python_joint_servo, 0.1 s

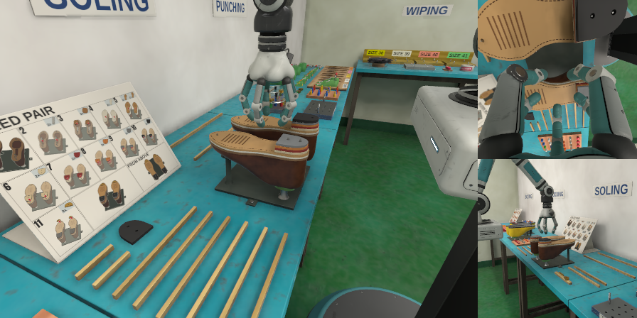R joints 0 11 126 -2 43 -117, 470 -6 1001, 0 -2 -100, -47 88 -2, 63, tips 0 -39 147, 37 -12 147, 23 32 147, -23 32 147, -37 -12 146. Torso joints 719. Base. Camera 293 574 1209, 36 -80 -48, -92 -40 -1
arm.servo_j([0.003, 0.197, 2.202, -0.033, 0.743, -2.038])
arm.gripper.move(0.063)
arm.move_thumb(0.000, -0.039, 0.147)
arm.move_index(0.037, -0.012, 0.147)
arm.move_middle(0.023, 0.032, 0.147)
arm.move_ring(-0.023, 0.032, 0.147)
arm.move_little(-0.037, -0.012, 0.146)
torso.move(0.719)
base.move(0.000, 0.000, 0.000)

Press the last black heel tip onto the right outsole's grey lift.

arm.servo_j([-0.100, 0.291, 2.094, -0.026, 0.754, -2.003])
arm.move_middle(0.024, 0.032, 0.147)
arm.move_ring(-0.023, 0.032, 0.146)
arm.move_little(-0.037, -0.012, 0.147)
